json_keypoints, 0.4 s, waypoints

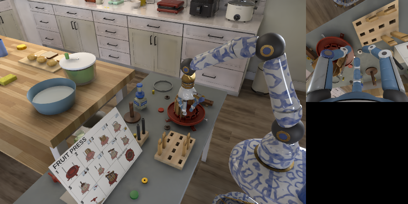R 495 -53 989, -3 -1 -100, 79 61 -3, 31, tips 0 -24 147, 21 12 147, -20 12 146. Base. Camera 234 786 1703, 38 -70 -61, -88 -47 -1
{"arm": {"points": [498.9, -51.0, 1108.6, 474.5, -68.1, 989.6, 515.4, -36.9, 987.8], "thumb": [0.0, -24.3, 146.9], "index": [20.6, 11.5, 146.7], "middle": [-20.0, 11.7, 146.3]}, "base": [0.0, 0.0, 0.000]}

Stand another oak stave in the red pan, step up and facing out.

{"arm": {"points": [456.3, 18.2, 1067.2, 429.9, 17.7, 947.4, 481.1, 20.0, 947.1], "index": [21.0, 11.6, 146.8], "middle": [-20.3, 11.8, 146.4]}, "base": [-0.1, 0.1, 0.000]}
